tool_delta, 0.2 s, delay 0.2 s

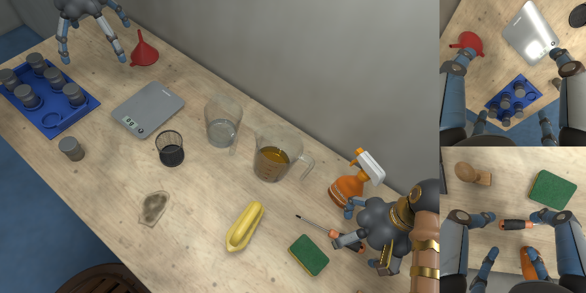R 404 742 166, 0 100 0, -27 0 96, 104, tips 0 -62 179, 62 0 179, 0 62 179, -62 0 179. L -341 577 700, 0 100 0, 77 0 -64, 195, tips 0 110 179, 110 0 179, 0 -110 179, -110 0 179. Camera 823, 4 86 51, 100 -4 0

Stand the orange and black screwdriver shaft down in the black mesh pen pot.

R500500532499499501478t500511500i491500500m500491500r509500500 L500500500
